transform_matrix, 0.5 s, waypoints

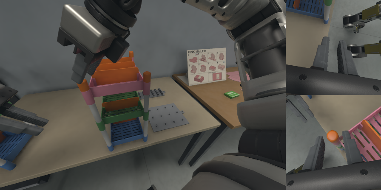R 354 -31 380, 42 49 -77, 76 -65 0, 32. L 368 110 265, -14 -56 -82, -97 25 -1, 16. Base. Head -30 37. Camera 115 -43 470, 69 -40 -61, -50 -86 0
right matrix: 0.495 0.762 0.417 0.354 0.586 -0.647 0.487 -0.031 0.642 0.004 -0.767 0.380; gripper: 0.032
left matrix: -0.209 -0.968 -0.137 0.368 -0.792 0.250 -0.557 0.110 0.573 -0.008 -0.819 0.265; gripper: 0.016
base: 0.000 0.000 0.000
head: -0.528 0.650

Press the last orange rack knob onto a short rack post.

right matrix: 0.497 0.761 0.417 0.276 0.585 -0.649 0.486 -0.195 0.640 0.002 -0.768 0.413
left matrix: -0.210 -0.968 -0.137 0.368 -0.792 0.250 -0.556 0.110 0.573 -0.008 -0.820 0.265
